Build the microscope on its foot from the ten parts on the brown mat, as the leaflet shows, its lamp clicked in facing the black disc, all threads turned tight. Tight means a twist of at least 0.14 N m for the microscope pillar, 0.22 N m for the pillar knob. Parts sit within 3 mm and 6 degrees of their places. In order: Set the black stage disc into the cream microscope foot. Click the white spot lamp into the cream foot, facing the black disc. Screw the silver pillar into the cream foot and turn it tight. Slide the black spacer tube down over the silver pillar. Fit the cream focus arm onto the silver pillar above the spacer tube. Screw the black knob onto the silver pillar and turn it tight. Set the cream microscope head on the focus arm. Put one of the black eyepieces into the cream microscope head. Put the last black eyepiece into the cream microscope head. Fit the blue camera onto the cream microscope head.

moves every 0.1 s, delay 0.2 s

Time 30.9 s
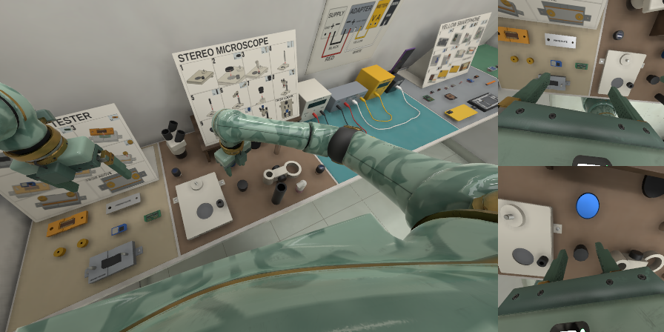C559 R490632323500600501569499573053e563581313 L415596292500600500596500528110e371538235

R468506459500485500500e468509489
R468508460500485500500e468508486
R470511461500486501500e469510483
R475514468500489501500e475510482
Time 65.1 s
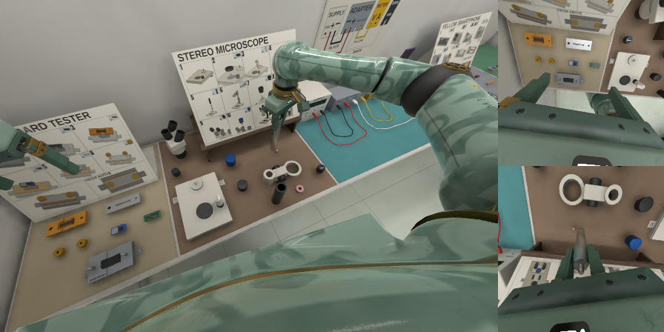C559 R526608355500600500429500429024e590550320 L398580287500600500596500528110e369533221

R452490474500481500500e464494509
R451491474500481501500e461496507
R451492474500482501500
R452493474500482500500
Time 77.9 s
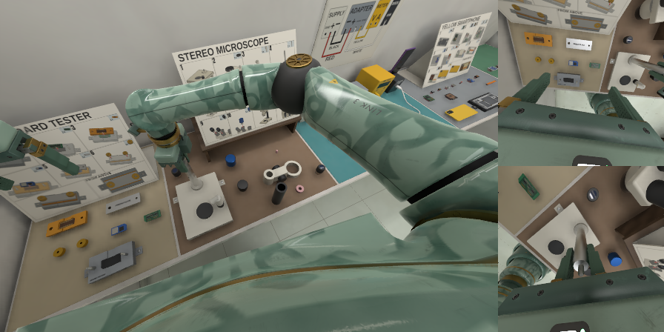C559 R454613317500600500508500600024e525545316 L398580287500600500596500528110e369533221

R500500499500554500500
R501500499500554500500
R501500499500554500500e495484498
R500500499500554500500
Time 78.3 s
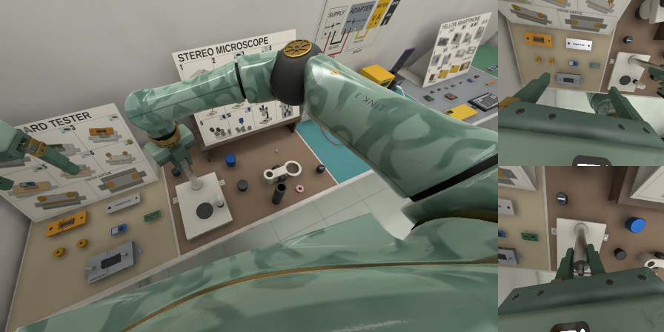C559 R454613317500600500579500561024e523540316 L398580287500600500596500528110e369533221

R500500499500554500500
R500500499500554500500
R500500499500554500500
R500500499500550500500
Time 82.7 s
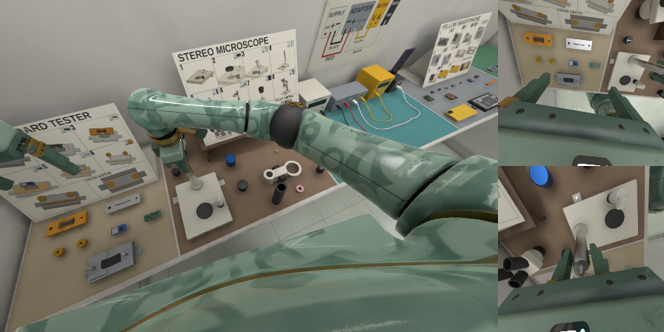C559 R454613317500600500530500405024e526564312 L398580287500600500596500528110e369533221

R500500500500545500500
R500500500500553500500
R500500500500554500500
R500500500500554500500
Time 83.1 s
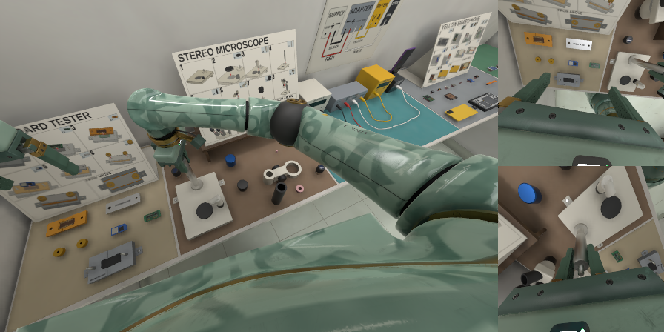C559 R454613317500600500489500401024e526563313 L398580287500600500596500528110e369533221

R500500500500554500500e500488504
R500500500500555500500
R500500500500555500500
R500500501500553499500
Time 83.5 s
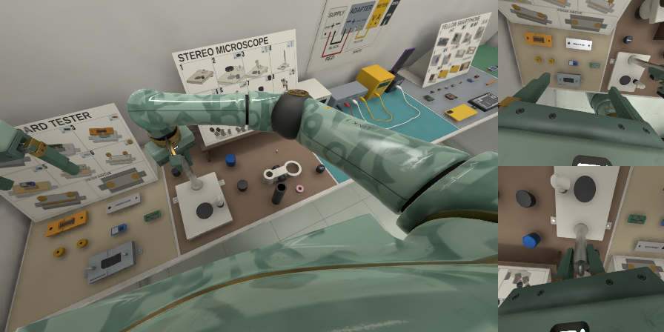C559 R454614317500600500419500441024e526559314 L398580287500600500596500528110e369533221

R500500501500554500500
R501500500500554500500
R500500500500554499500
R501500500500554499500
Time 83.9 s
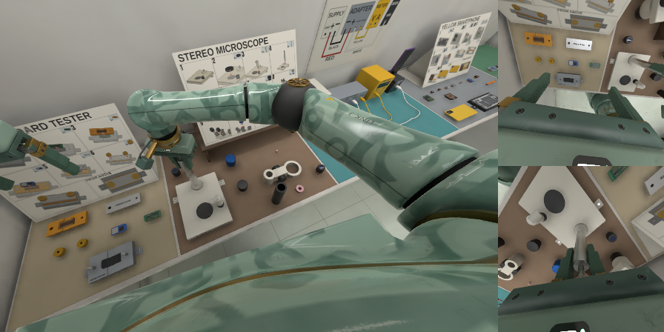C559 R453614317500600500402500520024e526554315 L398580287500600500596500528110e369533221

R501500500500554500500
R501500500500554499500
R501500500500554500500
R501500500500554500500
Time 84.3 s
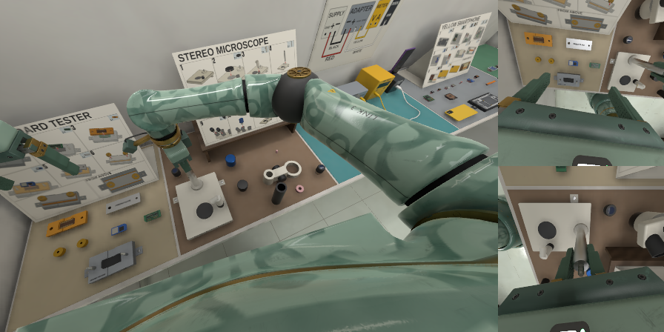C559 R454614317500600500449500586024e526550316 L398580287500600500596500528110e369533221

R501500500499554500500e497485501
R501500500500554500500
R501500500500554499500
R501500500499554499500
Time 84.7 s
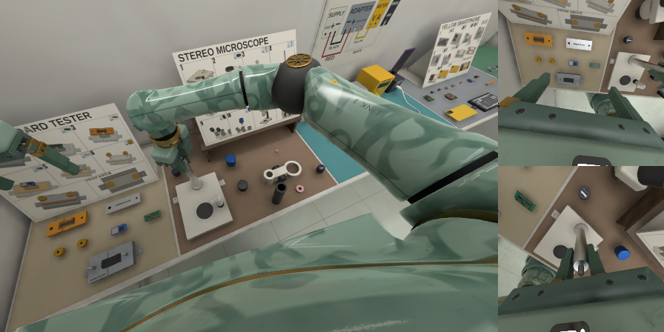C559 R454614317500600500529500596024e525544316 L398580287500600500596500528110e369533221

R501500499500554500500
R501500499500554500500
R500500499499554500500
R500500499499554500500
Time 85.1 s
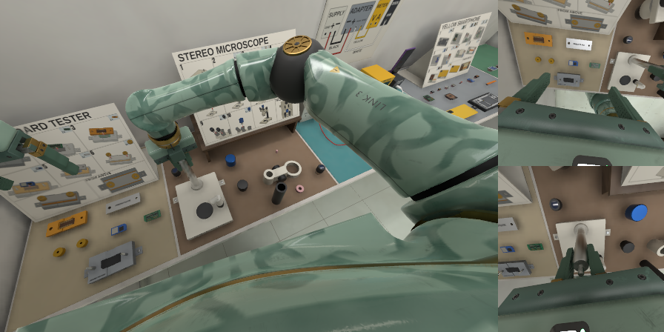C559 R454614317500600501590500543024e523539316 L398580287500600500596500528110e369533221

R500500499499554500500
R500500499500553500500e493485495
R500500499500550500500
R500500500500531500500
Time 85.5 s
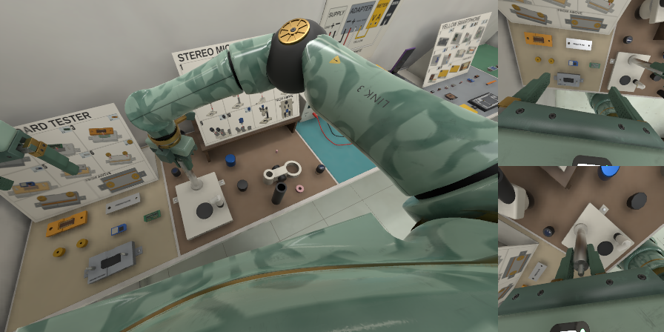C559 R454614317500600500593500462024e521533315 L398580287500600500596500528110e369533221

hold
R500500500500501500500
hold
R500500500500496500512
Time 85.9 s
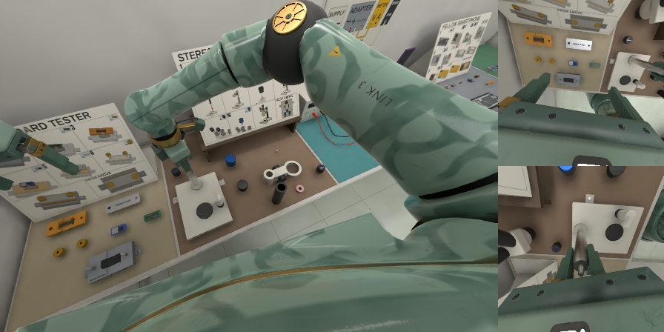C559 R454614317500600500565500424024e520529313 L398580287500600500596500528110e369533221

R500500499500477500500
R501500499500456500500
R501500500500446500500
R500499500500445500500
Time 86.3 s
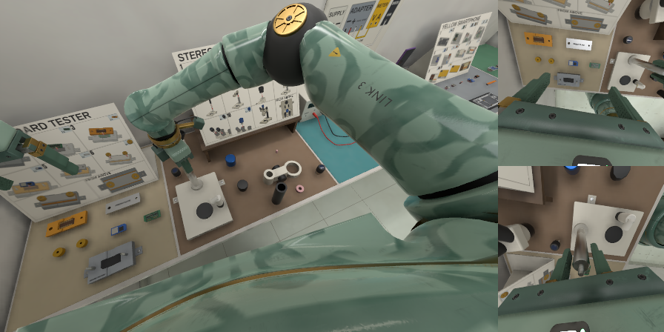C559 R454614317500600500575500434036e520530314 L398580287500600500596500528110e369533221

R500499500500445500500e505513503
R500500500500445500500
R500500500500445500500
R501500500500446500500
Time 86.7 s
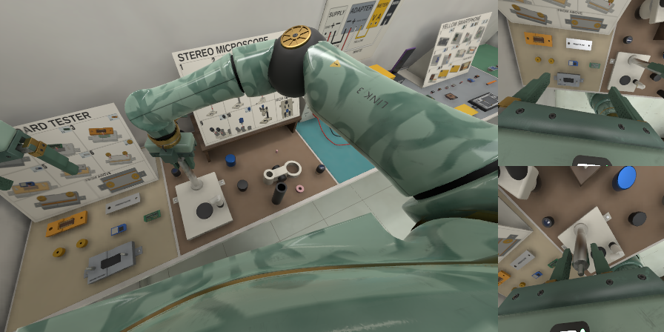C559 R454613317500600500599500511036e523537316 L398580287500600500596500528110e369533221

R501500500500445500500
R500500499500445500500e502510500
R500500499500445500500
R500499500500445500500
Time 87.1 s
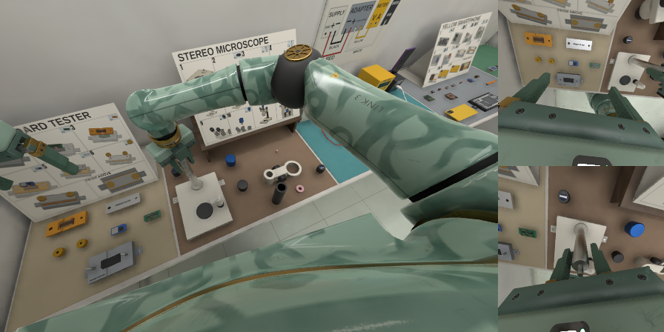C559 R454614317500600500558500582036e524543316 L398580287500600500596500528110e369533221

R501500500500446500500
R501500500500445500500
R500500499500445500500
R500499499500445501500
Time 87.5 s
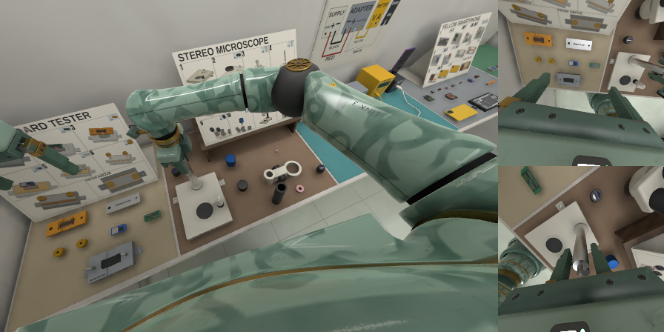C559 R454614317500600500478500598036e525548316 L398580287500600500596500528110e369533221

R500499500500446501500
R500500500500445500500
R500500500500445500500
R500500499500445500500
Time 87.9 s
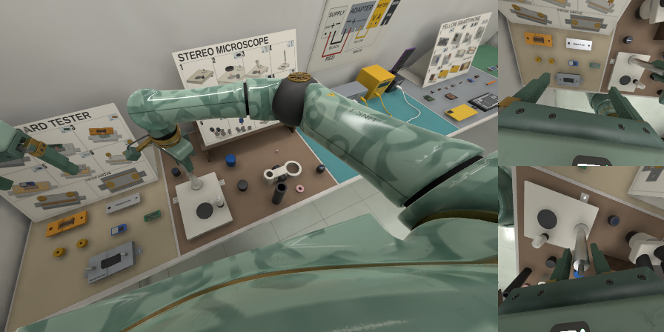C559 R454614317500600500413500549036e526553316 L398580287500600500596500528110e369533221

R501500499500445500500
R501499500500445501500
R500500500500445501500
R500500500501446500500
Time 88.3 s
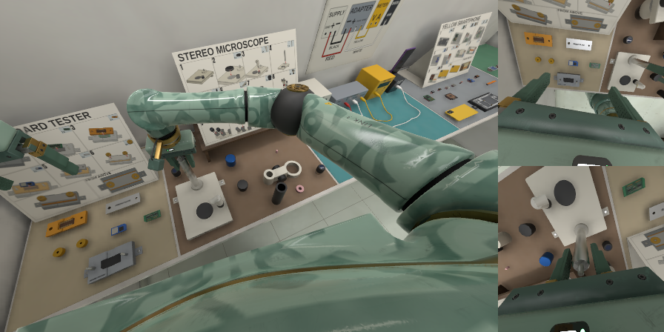C559 R454614317501600500405501467036e526558314 L398580287500600500596500528110e369533221

R500500499500445500500
R500499499500445501500
R501500499500445501500
R501500500500449500500
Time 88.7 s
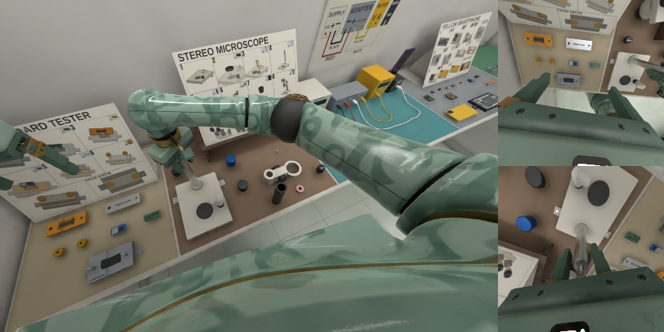C559 R454614317500600500461500408036e526562313 L398580287500600500596500528110e369533221

R500500500500469500500
R500499500500490500500
hold
hold
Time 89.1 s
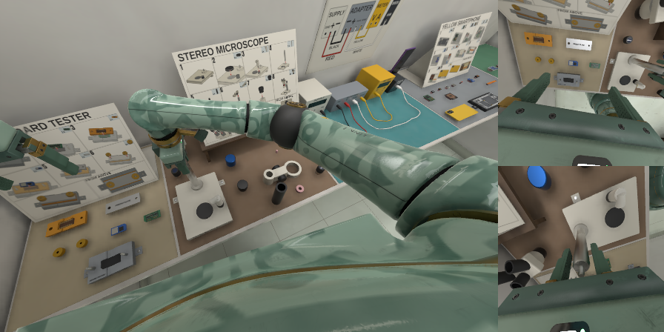C559 R454614317500600500529500404036e526565312 L398580287500600500596500528110e369533221

R500500499500505500464
R500500499500512500500
R500499500500529500500
R500499500500546500500
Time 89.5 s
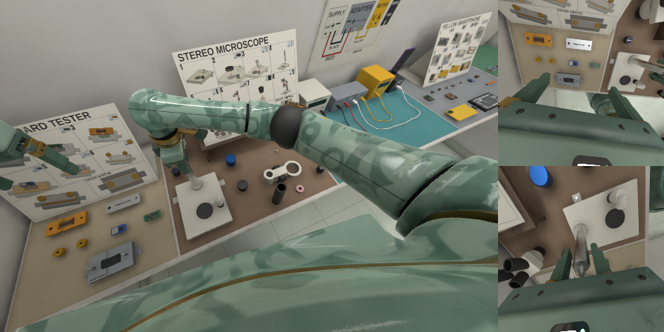C559 R454614317500600500527500404025e526564312 L398580287500600500596500528110e369533221

R500499500500552500500
R500499500500553500500
R500499500500554500500
R500499500500554500500
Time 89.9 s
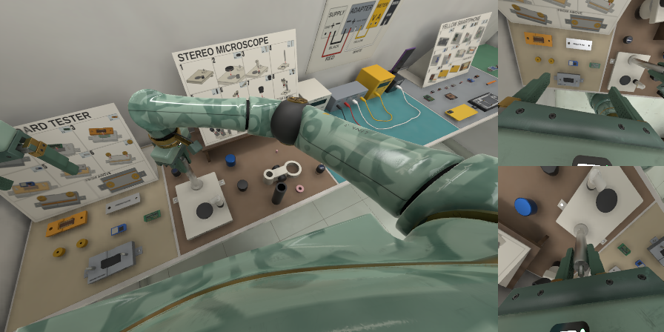C559 R454614317500600500478500402024e526562313 L398580287500600500596500528110e369533221

R500499501500554500500
R500499501500554500500e499486504
R500499501500554499500
R501499501500554499500
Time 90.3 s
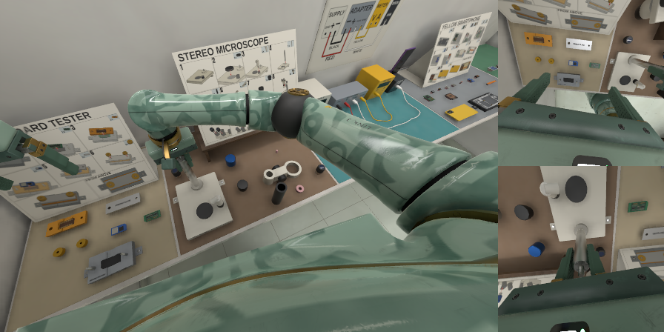C559 R454614317500600500409500459024e526559314 L398580287500600500596500528110e369533221

R501499501500554500500
R501499501500554500500
R501499501500554500500
R501499501500555500500
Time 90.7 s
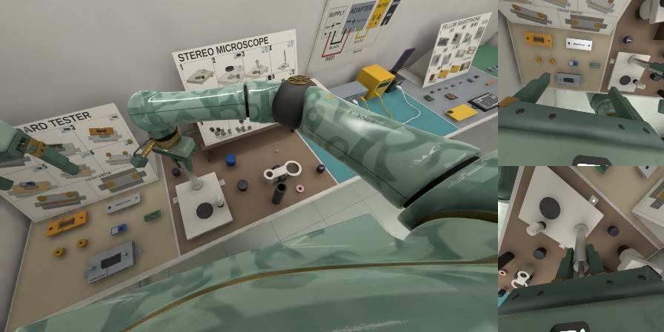C559 R454614317500600500408500540024e526553316 L398580287500600500596500528110e369533221

R501499500500554500500
R501499500500554500500
R501499500499554500500
R501499500499553500500
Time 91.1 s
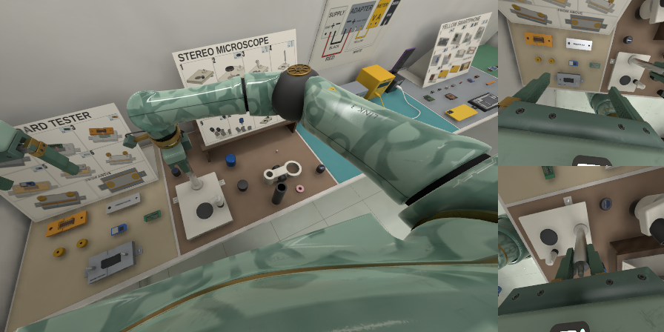C559 R454614317500600501467499594024e526549316 L398580287500600500596500528110e369533221

R501499500500554500500
R501499500500554500500
R501499499500554500500e497485499
R501499499500554500500
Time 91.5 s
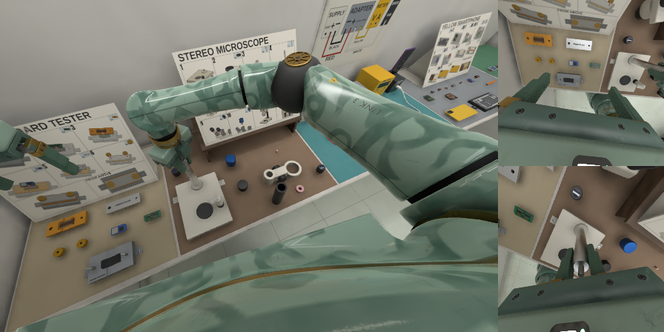C559 R454614317500600500548500588024e525544316 L398580287500600500596500528110e369533221

R501499499500554500500
R501499499500554500500
R501499499500554500500
R501499499500554500500e493483496
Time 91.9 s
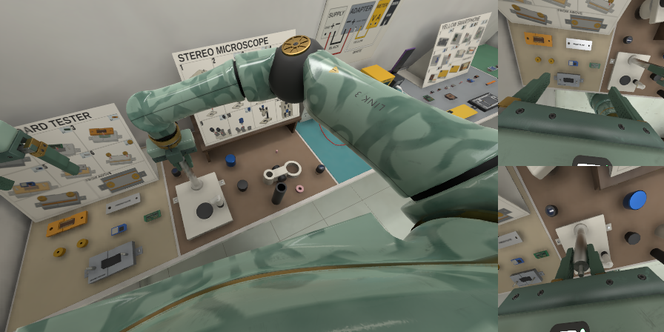C559 R454614317500600501594500534024e523538316 L398580287500600500596500528110e369533221

R500499499500553500500
R500499499500550500500
R500499499500531500500
hold
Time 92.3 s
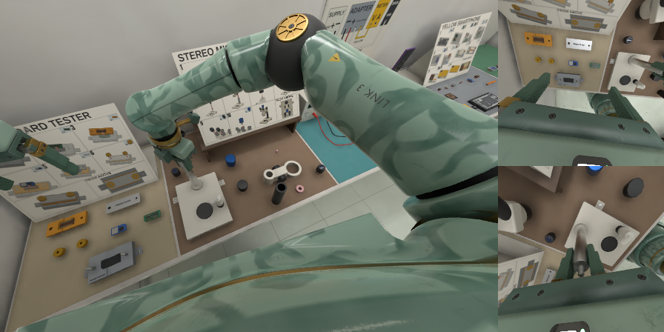C559 R454614317500600500584500445024e521532314 L398580287500600500596500528110e369533221

R500499499500501500500
hold
R500499499500496500512
R500499500500477500500
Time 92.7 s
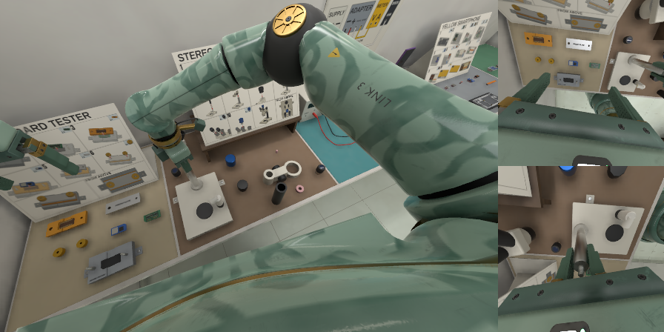C559 R454614317500600500565500424024e520530313 L398580287500600500596500528110e369533221

R501500501500456500500
R501500500500447500500
R500500500500445500500
R500500500500445500500
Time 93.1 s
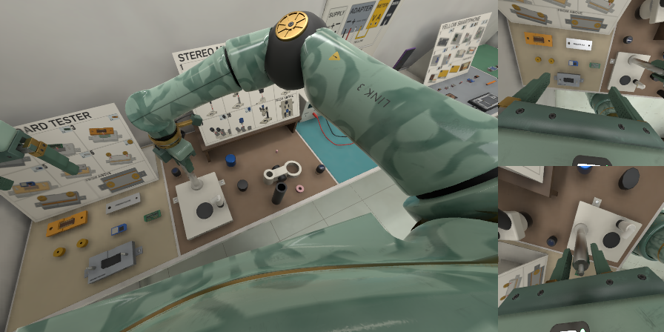C559 R454614317500600500587500451036e521533315 L398580287500600500596500528110e369533221

R501500500500445500500
R501500499500445500500
R500500500500446500500
R500499500500446500500e502509500
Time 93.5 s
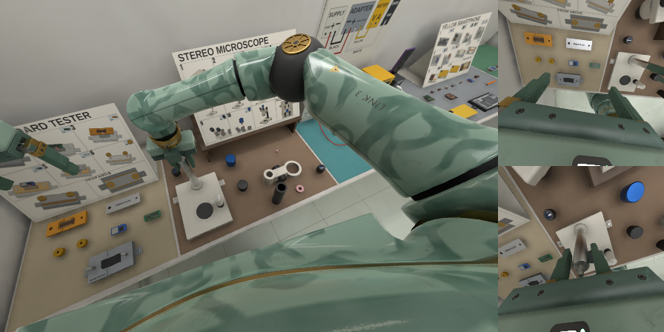C559 R454614317500600500594500533036e524539316 L398580287500600500596500528110e369533221

R500499499500445500500
R500500499500445500500
R501500500500449500500
R501500500500469500500
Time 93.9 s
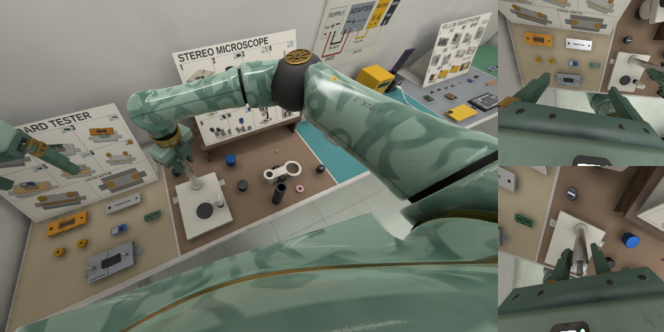C559 R454614317500600500538500592036e525545316 L398580287500600500596500528110e369533221

R500500499500489500500
hold
hold
R501499500500505500464
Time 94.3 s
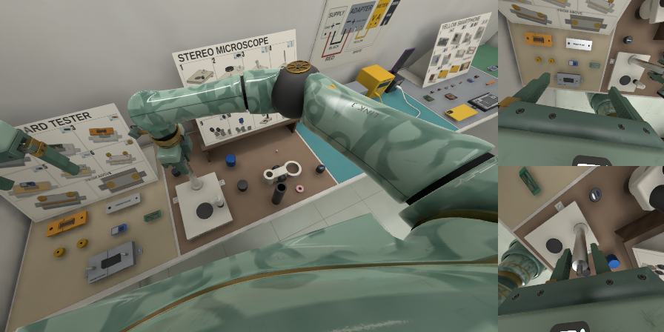C559 R454614317500600500490500600036e525548316 L398580287500600500596500528110e369533221

R501499500500511500500
R500499500500525500500
R500500501500538500500
R500500501500543500500
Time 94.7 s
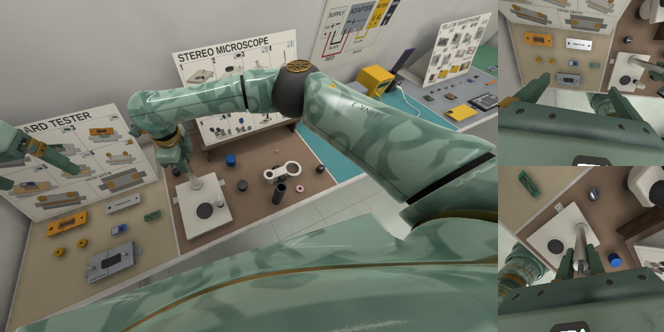C559 R454614317500600500495500600024e525547316 L398580287500600500596500528110e369533221

R500500501500544500500
R500500501500544500500
R500500501500544500500
R500500501500544500500e496486499
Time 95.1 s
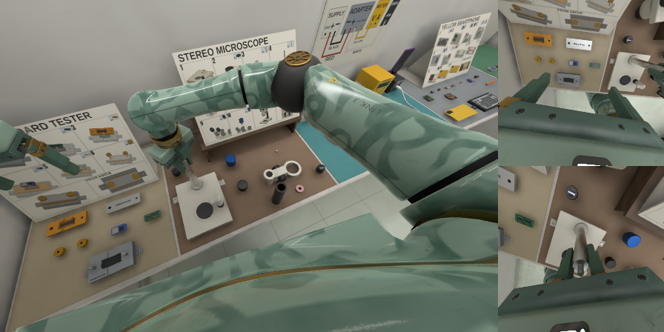C559 R454614317500600500556500583024e525544317 L398580287500600500596500528110e369533221

R500500501500542499500
R501500501500526499500
hold
hold
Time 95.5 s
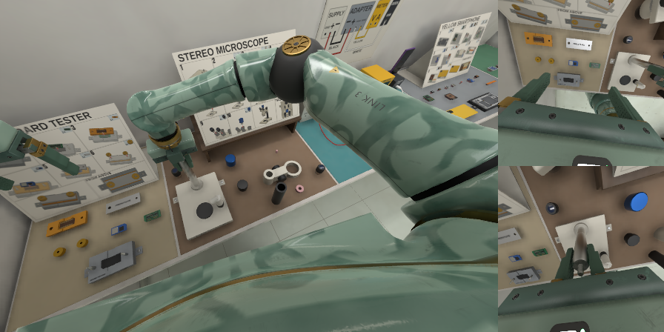C559 R454614317500600500595500531024e523539316 L398580287500600500596500528110e369533221

hold
R501500501500513500500
R501500502500526500500
R501500502500529500500
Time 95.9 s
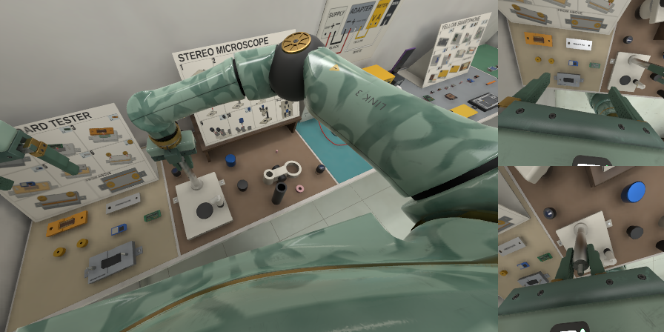C559 R454614317500600500597500524024e523538316 L398580287500600500596500528110e369533221

R501500502500528500500
R501500502500518500500
hold
R501500501500502500500
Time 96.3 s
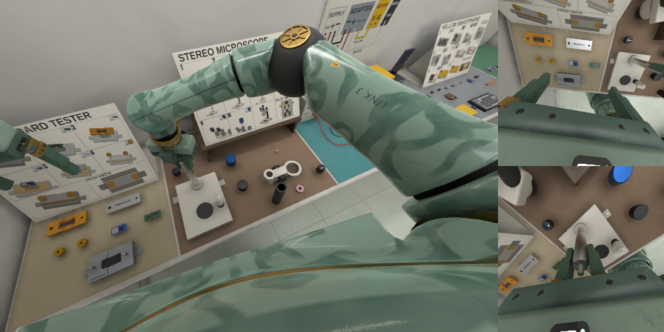C559 R454614317500600500599500485024e522536315 L398580287500600500596500528110e369533221

hold
R501499501500501500513
hold
hold
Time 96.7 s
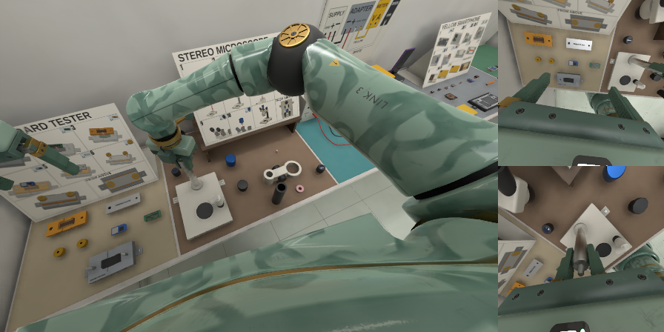C559 R454614317500600500598500480024e522535315 L398580287500600500596500528110e369533221

R500499500
hold
hold
hold
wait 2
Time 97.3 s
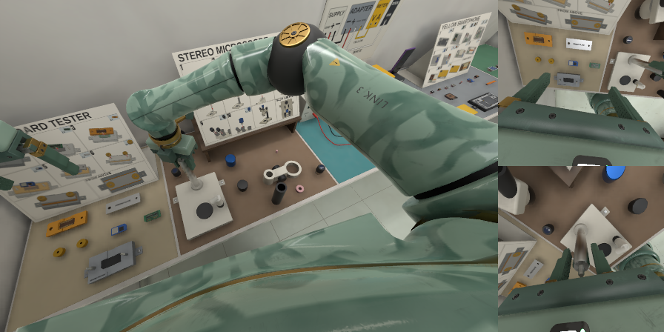C559 R454614317500600500598500480037e522535315 L398580287500600500596500528110e369533221

R501483499
R502466499
R506457499
R513456498500499500517
R527465495
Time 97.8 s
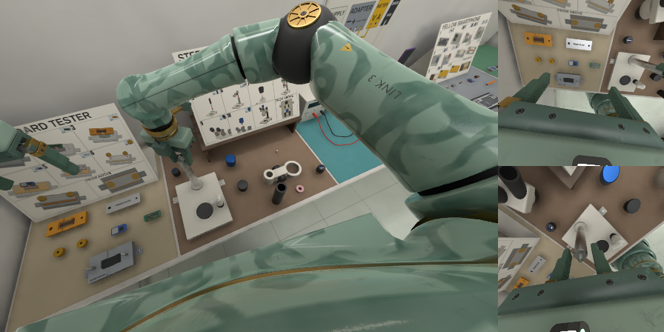C559 R454604317500600500598500480037e523530316 L398580287500600500596500528110e369533221

R542477492500499499500
R551489490500498499500
R554498490499498500500
R555505490499498500500
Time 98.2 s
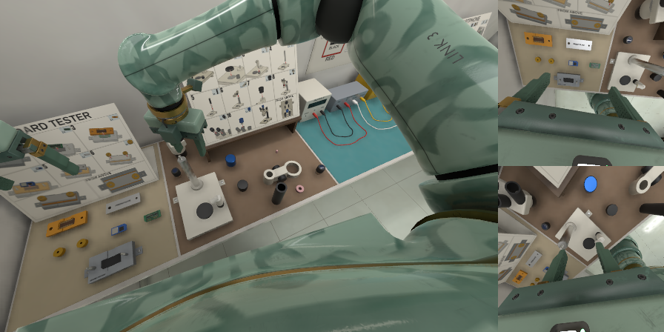C559 R468591315500600501598501481054e535518319 L398580287500600500596500528110e369533221

R555509490499498499500
R555513489499498499500
R554516489500498499500
R553518490500498499500
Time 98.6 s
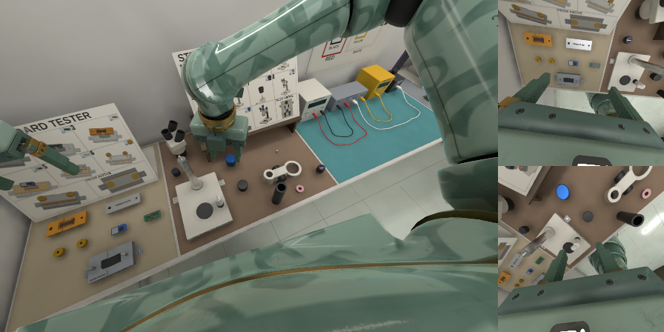C559 R492594311499600500599501484054e557514323 L398580287500600500596500528110e369533221

R552520490499498499500
R550522490499498499500
R548524490500498499500
R538525492
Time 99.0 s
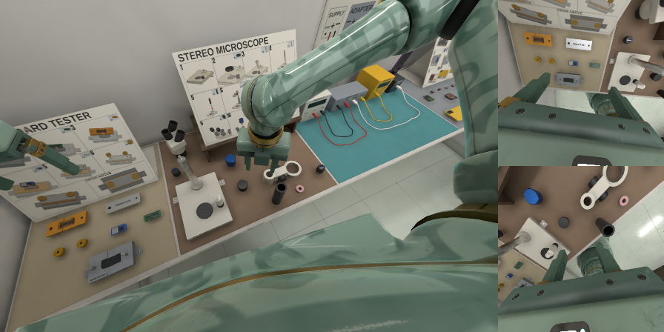C559 R514602307499600500599501487054e577518323 L398580287500600500596500528110e369533221

R527524494500499499500
R514521497
R504518499
R500510500
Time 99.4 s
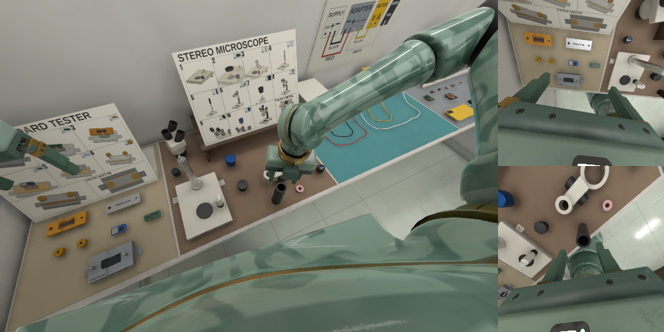C559 R529612304500600500599500490054e592526320 L398580287500600500596500528110e369533221

hold
hold
R501507499
R501515499
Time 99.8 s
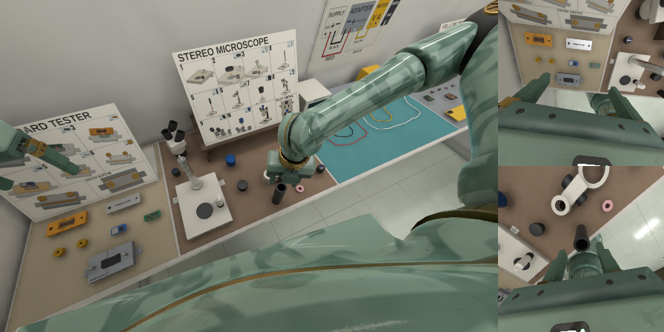C559 R529616304500600500599500489054e592529320 L398580287500600500596500528110e369533221

R500517500
R500516500
R501513499
R501510499
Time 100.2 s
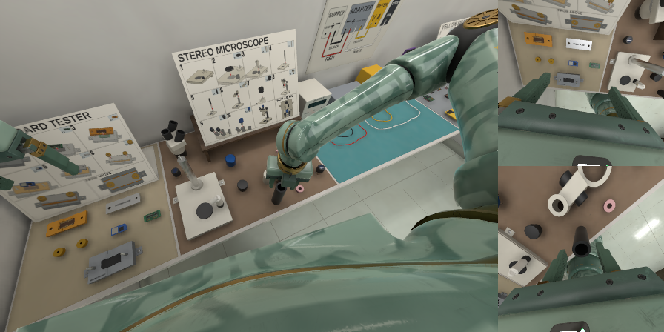C559 R529622304500600500599500490054e591533321 L398580287500600500596500528110e369533221

R500506499
R500503500
hold
hold
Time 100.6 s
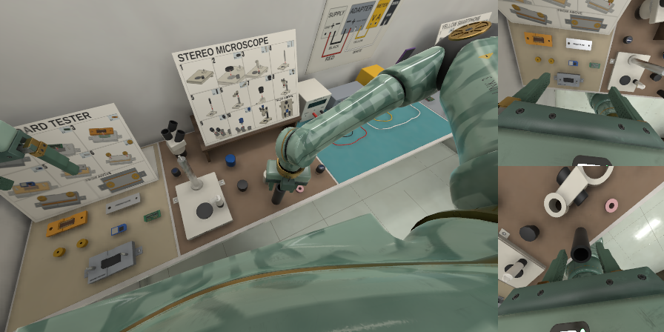C559 R530626304500600500599500489054e590537321 L398580287500600500596500528110e369533221

R500499500500500500460
R500499500500500500460
R500500499500500500465
R500500499
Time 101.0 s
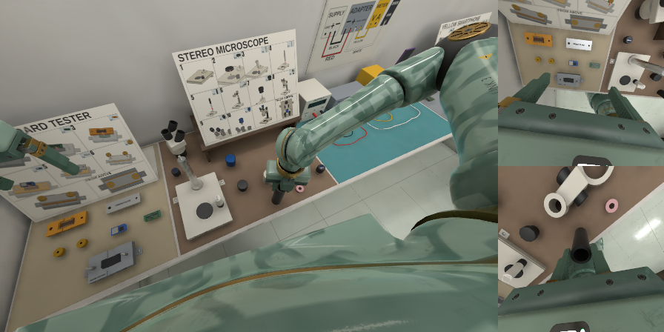C559 R530627304500600500599500489035e590537321 L398580287500600500596500528110e369533221

hold
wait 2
R496484500
R491468502
R480460505
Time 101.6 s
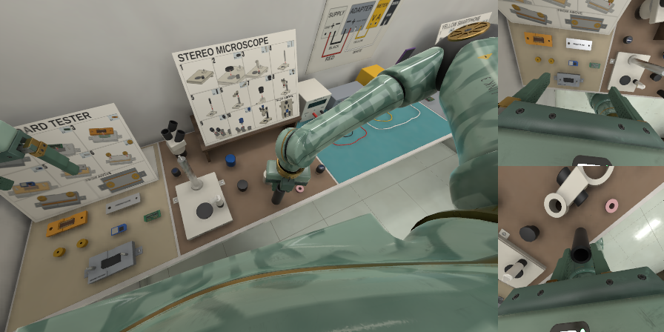C559 R529626304501600500599500489035e590537321 L398580287500600500596500528110e369533221

R469460507
R463460509
R461462509
R459465510
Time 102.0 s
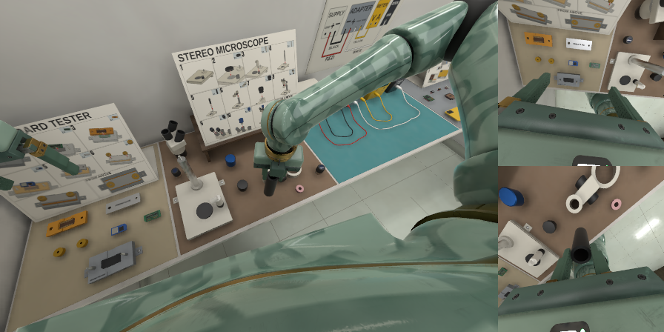C559 R519609306501600500599499489035e584525322 L398580287500600500596500528110e369533221

R458466510
R457467510
R457467511
R456468511e466488495
